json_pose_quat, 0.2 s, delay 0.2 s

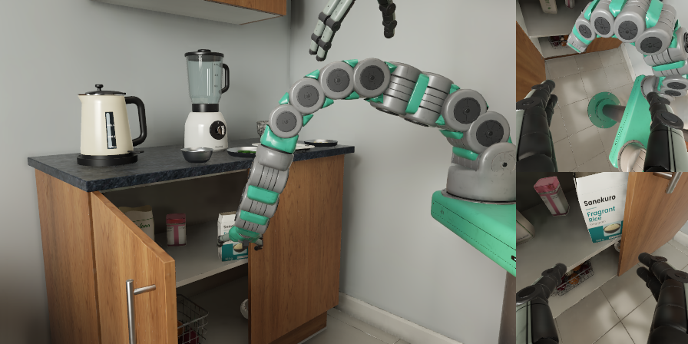R 677 -455 119, 21 -77 -60, -97 -21 -7, 103, tips 0 -61 146, 12 59 146, -12 59 146. L 435 44 681, 0 -59 -80, -89 -36 27, 126, tips 0 75 145, 12 -74 147, -12 -74 147. Camera 586 780 578, 2 -98 -18, -100 -2 0
{"right": {"position": [0.677, -0.455, 0.119], "rotation": [0.253, 0.687, -0.574, 0.367], "gripper": 0.103, "thumb": [0.000, -0.061, 0.146], "index": [0.012, 0.059, 0.146], "middle": [-0.012, 0.059, 0.146]}, "left": {"position": [0.435, 0.044, 0.681], "rotation": [0.266, 0.808, -0.499, 0.164], "gripper": 0.126, "thumb": [0.000, 0.075, 0.145], "index": [0.012, -0.074, 0.147], "middle": [-0.012, -0.074, 0.147]}}

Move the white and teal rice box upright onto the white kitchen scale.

{"right": {"position": [0.693, -0.476, 0.082], "rotation": [0.263, 0.609, -0.621, 0.417], "index": [0.012, 0.060, 0.146], "middle": [-0.012, 0.060, 0.146]}}
